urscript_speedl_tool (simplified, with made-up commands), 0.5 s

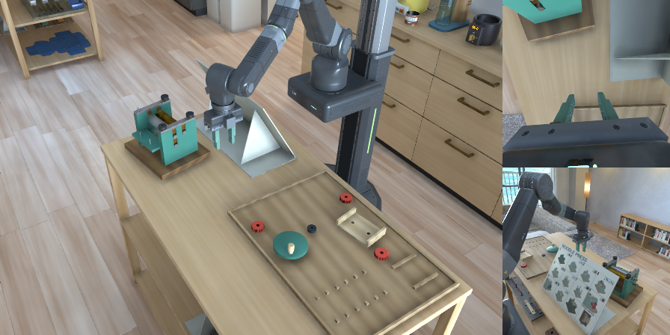R -83 898 1242, 0 100 0, 82 0 57, 43. Base. Camera 1073, 0 63 78, 100 0 0

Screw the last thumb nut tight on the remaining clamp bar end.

speedl(in_tool([-0.262, 0.054, 0.062, 0.00, -0.01, -1.11]), a=5)
rq_move(155)
set_base([0.000, 0.000, 0.000])
